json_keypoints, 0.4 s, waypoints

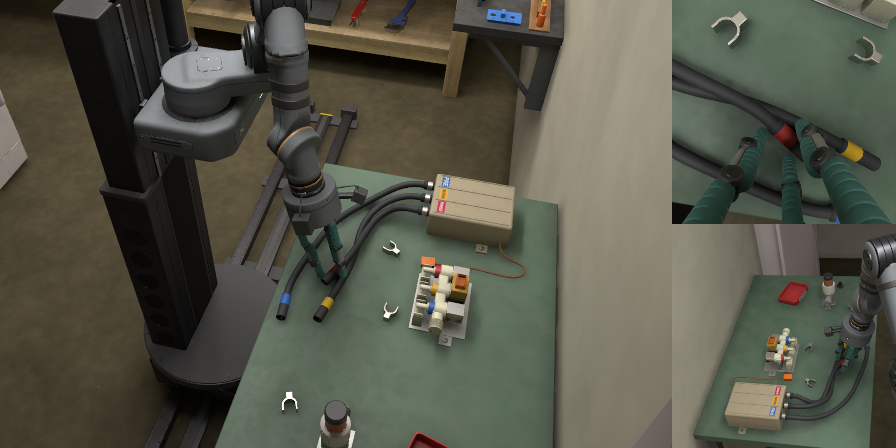R 405 -218 23, 26 -6 -96, 83 -50 25, 38. Camera 599 -1027 1035, -16 66 -73, 97 24 2
{"arm": {"points": [374.2, -210.3, 139.2, 380.8, -203.5, 16.0, 429.2, -232.6, 30.9]}}

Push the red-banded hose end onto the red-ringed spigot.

{"arm": {"points": [374.1, -210.1, 139.0, 388.8, -208.2, 18.3, 421.2, -227.7, 28.3]}}
